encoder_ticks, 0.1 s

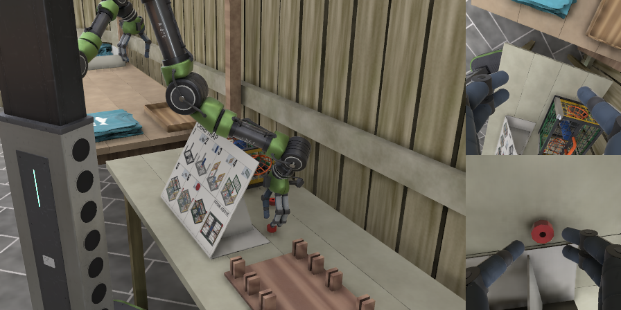R joints 71 9 60 25 -98 56, 216 -530 826, -17 6 -98, -59 -81 5, 43, tips 0 -31 145, 12 29 146, -12 29 146. L joints 5 13 117 16 -92 161, 554 230 1183, 0 0 -100, 94 -34 0, 79, tips 0 49 146, 12 -48 147, -12 -48 147. Torso joints 832. Base. Camera -1006 -1081 1582, 81 45 -38, 49 -87 0
2856,2149,2730,2332,936,2683,43,0,-31,145,12,29,146,-12,29,146,2103,2193,3381,2228,997,3880,79,0,49,146,12,-48,147,-12,-48,147,832,0,0,2048

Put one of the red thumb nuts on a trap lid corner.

2853,2156,2710,2329,946,2675,39,0,-28,145,12,26,146,-12,26,146,2103,2194,3381,2228,997,3880,80,0,49,146,12,-48,147,-12,-48,147,832,0,0,2048
